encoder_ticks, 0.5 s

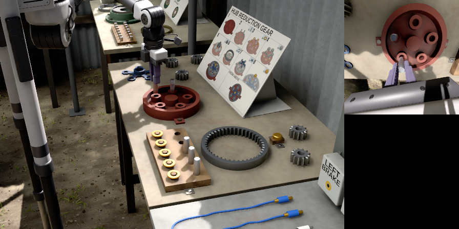R joints -58 103 93 138 84 78 101, 560 -63 98, 0 0 -100, 0 -100 0, 17. Torso joints 681. Base. Camera -37 -1267 726, 42 76 -50, 87 -49 -1
1392,3217,3106,3615,3000,2939,3198,17,681,0,0,2048

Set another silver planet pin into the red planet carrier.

1405,3195,3165,3614,3058,2916,3186,8,681,0,0,2048
